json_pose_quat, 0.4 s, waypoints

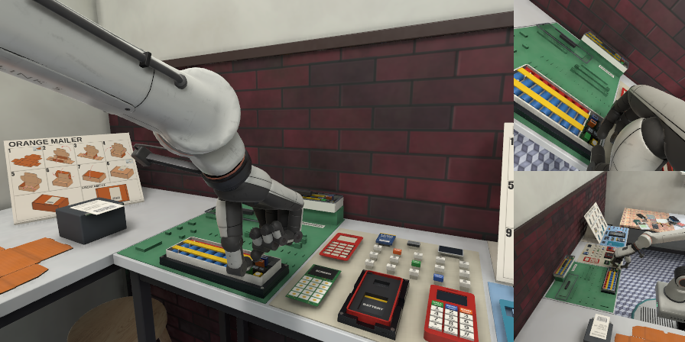R 503 1 48, 3 0 -100, 100 1 3, 2, tips 24 49 155, 26 84 156, 9 62 105, -14 57 94, -31 56 84. Base. Camera 97 -271 309, 83 53 -20, 53 -85 -3
{"arm": {"position": [0.503, 0.001, 0.048], "rotation": [0.011, 0.702, 0.712, 0.010], "gripper": 0.002, "thumb": [0.024, 0.049, 0.155], "index": [0.026, 0.084, 0.156], "middle": [0.009, 0.062, 0.105], "ring": [-0.014, 0.057, 0.094], "little": [-0.031, 0.056, 0.084]}, "base": [0.000, 0.000, 0.000]}

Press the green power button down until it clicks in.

{"arm": {"position": [0.502, 0.015, 0.039], "rotation": [0.011, 0.704, 0.710, 0.007], "ring": [-0.014, 0.058, 0.093], "little": [-0.030, 0.056, 0.084]}}
